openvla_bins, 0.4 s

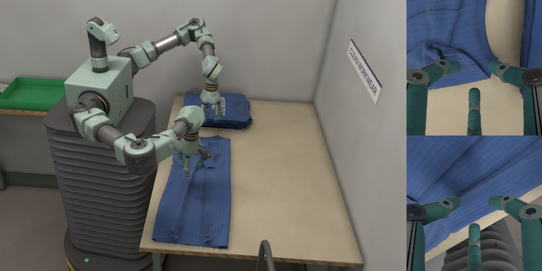R -52 127 1532, -4 81 58, -95 14 -26, 44, tips 0 -30 147, 26 15 147, -26 15 147. L 28 -84 1822, -4 81 59, -27 -58 77, 44, tips 0 30 147, 26 -15 147, -26 -15 147. Base. Camera 1936, 4 -81 -58

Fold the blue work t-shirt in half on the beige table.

114 99 169 126 167 156 80 128 128 128 128 128 128 128 128 128 141 134 133 128 118 119 80 128 128 128 128 128 128 128 128 128 128 128 128
